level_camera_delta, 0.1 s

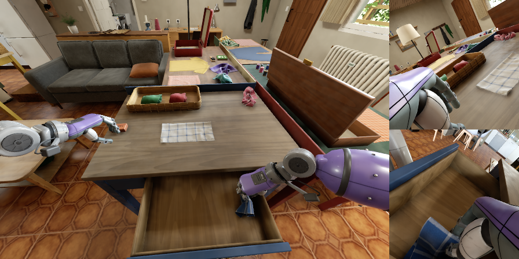R 196 515 166, 6 100 1, -99 6 -9, 0, tips 15 40 124, 21 53 125, 5 51 125, -13 47 122. L -308 359 327, 25 93 27, -32 34 -89, 26, tips 15 -26 124, 21 -67 126, 4 -68 125, -13 -68 122. Base. Head -5 45. Camera 1266, 0 71 71, 100 0 0

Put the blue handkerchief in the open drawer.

R492507499500500497500t503522491i499487494m500495497r500501500 L500500500500500500501t501501500m500499500r500500500 B500500500 E500501
